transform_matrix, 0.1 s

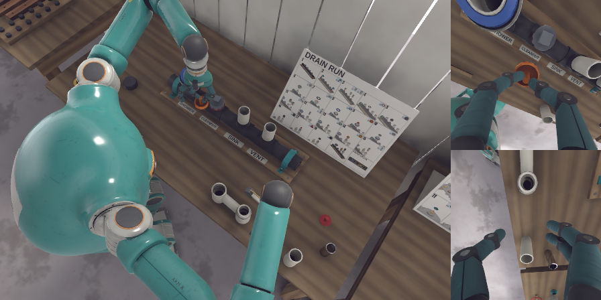R 442 -286 166, 1 0 -100, 86 51 1, 67, tips 0 -43 145, 12 42 146, -12 41 146. L 380 171 199, 0 -1 -100, 87 -49 0, 30, tips 0 12 145, 12 -10 147, -12 -60 147. Base. Camera 250 -474 1101, 15 43 -89, 95 -32 1
right matrix: -0.514 0.858 0.006 0.442 0.858 0.514 0.002 -0.286 -0.001 0.006 -1.000 0.166; gripper: 0.067; thumb: 0.000 -0.043 0.145; index: 0.012 0.042 0.146; middle: -0.012 0.041 0.146
left matrix: 0.488 0.873 0.001 0.380 0.873 -0.488 -0.006 0.171 -0.005 0.004 -1.000 0.199; gripper: 0.030; thumb: 0.000 0.012 0.145; index: 0.012 -0.010 0.147; middle: -0.012 -0.060 0.147
base: 0.000 0.000 0.000

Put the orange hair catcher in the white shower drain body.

right matrix: -0.514 0.858 0.006 0.442 0.858 0.514 0.001 -0.286 -0.002 0.006 -1.000 0.166; gripper: 0.068
left matrix: 0.488 0.873 -0.003 0.373 0.873 -0.488 -0.001 0.219 -0.003 -0.002 -1.000 0.227; gripper: 0.015; thumb: 0.000 0.009 0.144; index: 0.012 -0.005 0.145
